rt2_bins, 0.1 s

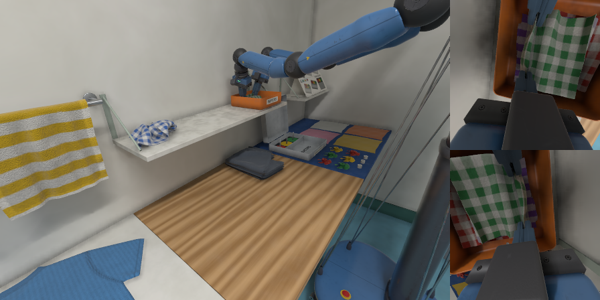R 770 -53 1191, 20 29 -94, 98 1 21, 3. L 769 61 1190, 20 -29 -94, -98 -1 -20, 3. Base. Camera 23 1003 1408, 64 -65 -41, -73 -68 -6

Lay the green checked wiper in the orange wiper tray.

0 130 128 128 128 127 128 255 129 128 128 128 127 128 255 128 128 128
